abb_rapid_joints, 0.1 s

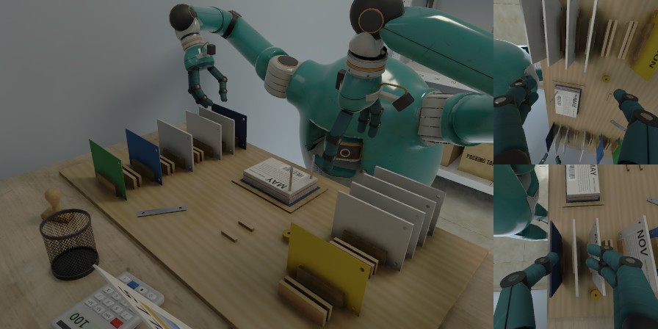R joints 113 131 -67 127 146 -84 26, 301 -306 156, 0 53 -85, 100 1 0, 42, tips 0 -35 146, 12 24 147, -12 23 147. L joints 134 77 -66 107 -47 106 74, 385 173 214, -17 -13 -98, 98 5 -18, 116, tips 0 67 145, 12 -66 147, -12 -66 146. Torso joints 375. Base. Camera 963 488 512, -62 -62 -48, -71 70 2
T_ROB_R: MoveAbsJ [112.7,130.8,-66.6,127.2,146.2,-84.1,26.4], vmax, fine, tool0;
T_ROB_R: g_MoveTo 42.0;
T_ROB_R: Set_thumb [0.0,-35.4,145.6];
T_ROB_R: Set_index [11.5,24.3,146.9];
T_ROB_R: Set_middle [-11.5,23.0,146.8];
T_ROB_L: MoveAbsJ [133.7,77.4,-66.4,107.2,-47.1,105.9,74.0], vmax, fine, tool0;
T_ROB_L: g_MoveTo 116.1;
T_ROB_L: Set_thumb [0.0,67.3,145.4];
T_ROB_L: Set_index [11.5,-66.1,146.5];
T_ROB_L: Set_middle [-11.5,-65.7,146.4];
Set_torso [374.9];
Set_base [0.0,0.0,0.0];

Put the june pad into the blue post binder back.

T_ROB_R: MoveAbsJ [113.8,134.0,-72.5,122.2,147.7,-87.6,18.0], vmax, fine, tool0;
T_ROB_R: g_MoveTo 26.8;
T_ROB_R: Set_thumb [0.0,-23.4,145.6];
T_ROB_R: Set_index [11.5,18.8,146.9];
T_ROB_R: Set_middle [-11.5,18.0,146.7];
T_ROB_L: MoveAbsJ [133.7,77.4,-66.4,107.1,-47.1,106.0,74.0], vmax, fine, tool0;
T_ROB_L: g_MoveTo 115.9;
T_ROB_L: Set_thumb [0.0,66.4,145.8];
T_ROB_L: Set_index [11.5,-65.5,146.2];
T_ROB_L: Set_middle [-11.5,-65.8,147.1];
Set_base [0.0,-0.1,0.0];
